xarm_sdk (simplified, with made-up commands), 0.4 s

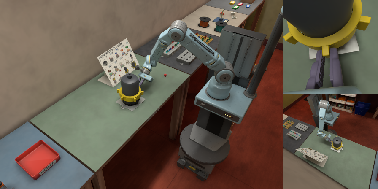R 356 -467 86, 82 -1 -58, -1 -100 0, 11. Camera 1303 264 1040, -61 -45 -66, -60 80 0
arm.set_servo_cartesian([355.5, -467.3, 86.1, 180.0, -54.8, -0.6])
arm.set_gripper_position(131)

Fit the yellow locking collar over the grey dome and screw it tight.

arm.set_servo_cartesian([355.6, -467.3, 77.3, 180.0, -55.2, -0.7])
arm.set_gripper_position(0)
